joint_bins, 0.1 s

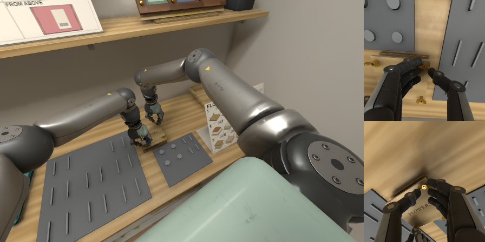R joints 95 17 -127 59 -61 22 -98, 663 -215 87, 0 0 -100, -59 -81 0, 13, tips 0 -16 145, 23 15 146, 0 14 146, -23 14 146. L joints 86 -9 -105 58 -76 5 62, 555 -83 87, 0 0 -100, 9 100 0, 13, tips 0 16 145, 23 -14 147, 0 -14 147, -23 -14 146. Torso joints 781. Base. Head -34 49. Camera 121 -46 704, 54 -37 -75, -56 -83 0

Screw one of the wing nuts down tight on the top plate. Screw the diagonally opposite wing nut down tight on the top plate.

131 125 117 130 137 134 92 26 128 128 128 128 128 128 128 128 128 128 128 128 127 128 129 128 128 126 171 26 128 128 128 128 128 128 128 128 128 128 128 128 129 128 128 128 128 128
